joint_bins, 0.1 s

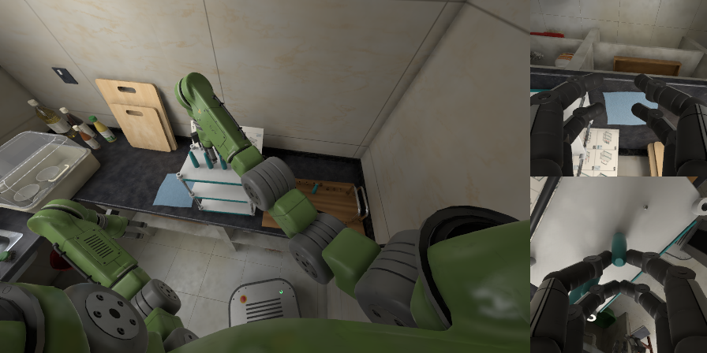R joints -31 42 49 23 118 149 -56, 576 101 396, 1 0 -100, -90 -43 0, 10, tips 18 -12 147, 18 14 147, -18 6 144, -18 -5 144. L joints 44 -28 72 69 141 135 -15, 398 434 247, 22 -5 -97, 26 96 0, 32, tips 18 24 146, 18 -24 147, -18 -24 146, -18 24 146. Torso joints 837. Base. Camera 105 -9 896, 57 -9 -81, -16 -99 0

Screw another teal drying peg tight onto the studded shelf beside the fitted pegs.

129 133 119 133 126 131 167 0 128 128 128 128 128 128 128 128 128 128 128 128 128 126 131 126 129 127 128 65 128 128 128 128 128 128 128 128 128 128 128 128 127 128 128 128
